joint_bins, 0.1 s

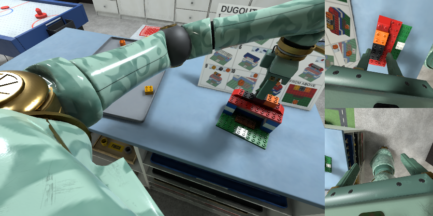R joints 156 75 -97 129 -113 149 -141, 339 -323 296, 0 0 -100, -63 -78 0, 110. L joints 97 16 -65 69 123 -135 27, 634 109 125, 1 0 -100, -95 -30 -1, 40. Torso joints 179. Base. Head 50 51. Camera 191 57 444, 41 48 -78, 76 -65 0

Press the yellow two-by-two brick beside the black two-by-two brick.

128 128 128 128 128 128 128 255 130 141 122 148 136 131 146 108 128 128 128 128 128 128
